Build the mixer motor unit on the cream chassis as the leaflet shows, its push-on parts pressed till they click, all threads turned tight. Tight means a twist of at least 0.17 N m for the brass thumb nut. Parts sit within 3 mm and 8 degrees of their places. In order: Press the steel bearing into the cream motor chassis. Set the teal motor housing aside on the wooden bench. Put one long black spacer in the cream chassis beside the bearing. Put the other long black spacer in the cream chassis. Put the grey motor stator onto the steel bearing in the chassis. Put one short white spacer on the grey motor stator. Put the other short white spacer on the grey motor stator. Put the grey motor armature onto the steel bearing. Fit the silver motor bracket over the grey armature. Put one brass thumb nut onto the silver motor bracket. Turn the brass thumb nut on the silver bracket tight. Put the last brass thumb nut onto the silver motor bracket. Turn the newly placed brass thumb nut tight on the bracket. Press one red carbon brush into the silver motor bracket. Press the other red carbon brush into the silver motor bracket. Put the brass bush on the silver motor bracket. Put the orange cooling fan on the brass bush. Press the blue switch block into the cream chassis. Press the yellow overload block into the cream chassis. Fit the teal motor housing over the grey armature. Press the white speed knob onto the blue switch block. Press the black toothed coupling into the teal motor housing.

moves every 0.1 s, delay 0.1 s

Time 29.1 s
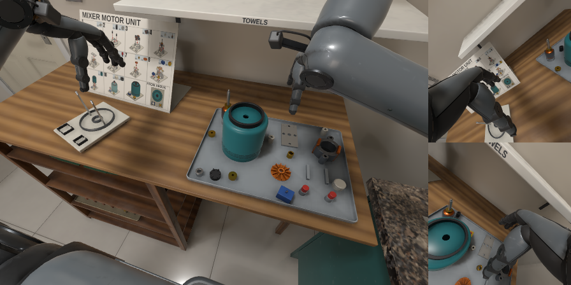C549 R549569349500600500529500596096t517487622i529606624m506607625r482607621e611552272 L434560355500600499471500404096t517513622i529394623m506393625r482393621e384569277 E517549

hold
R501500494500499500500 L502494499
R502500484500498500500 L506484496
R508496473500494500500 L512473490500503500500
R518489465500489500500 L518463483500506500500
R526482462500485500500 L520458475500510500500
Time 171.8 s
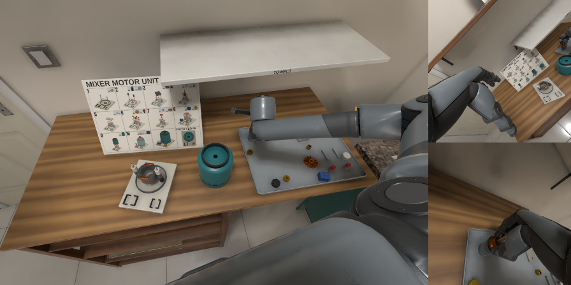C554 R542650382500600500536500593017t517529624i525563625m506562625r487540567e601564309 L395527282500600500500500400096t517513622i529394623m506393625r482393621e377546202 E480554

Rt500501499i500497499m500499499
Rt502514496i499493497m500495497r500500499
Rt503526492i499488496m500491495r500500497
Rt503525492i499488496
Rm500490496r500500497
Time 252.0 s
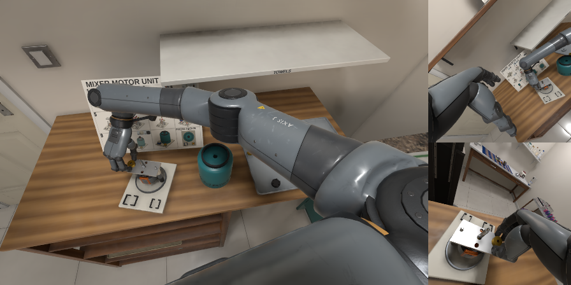C554 R430641331500600500459500409018t517529623i525565624m506563624r487540565e510569316 L395527282500600500500500400096t517513622i529394623m506393625r482393621e377546202 E480554

R501500499500541500500t501504499i500498499m500501500r500500501
R501500499500545500500t501498501i500500499m500504502r500500502
R500500498500533501500t501497501i500501500m500504501e530488512
R499500497500514501500t501496500i500501500m500504500
Rt500496500i500502500m500504500
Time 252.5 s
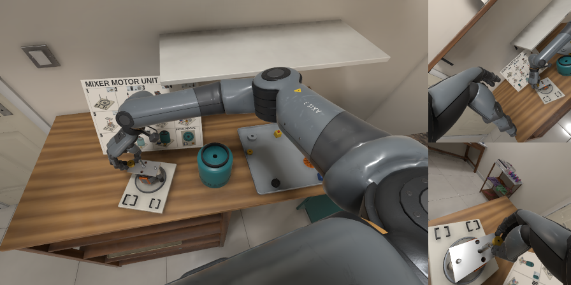C554 R430640331500600500412500452022t516527623i525566624m506565624r487540566e532565328 L395526282500600500500500400096t517513622i529394623m506393625r482393621e376546203 E480554

Rt500495500i500504500m500505500
R500500501500500500500t500496500
hold
R501499500i500502500m500503500
R501498500
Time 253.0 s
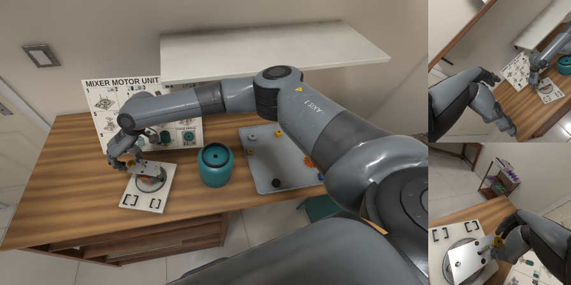C554 R430640331500600500411500454032t516522623i526570624m506570624r487540566e533564328 L395526282500600499500499400096t517513622i529394623m506393625r482393621e377545202 E480554

R501498500500494500500i500502501m500502501r500500501
R500499501500477500500
R500500501500461500500t500503501i500498501m500497501
R499501500500457500500t500504500i500495500m500495500
R499501500500459500500t500505500i499494500m500495500
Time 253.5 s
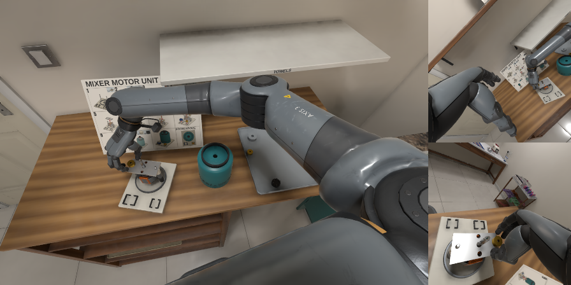C554 R431640332500600500436500423032t516523624i526571625m506571625r487540567e526567325 L395526282500600499500499400096t517513622i529394623m506393625r482393621e376545202 E480554

R499500499499467500500t500505500i499494500m500494500
R500500498499483499500i500495500m500495500
R501499499t500503500
R502500501501500500500m500499499
R501500502501508500500t501509497i500495498m500497498r500500498e512495509
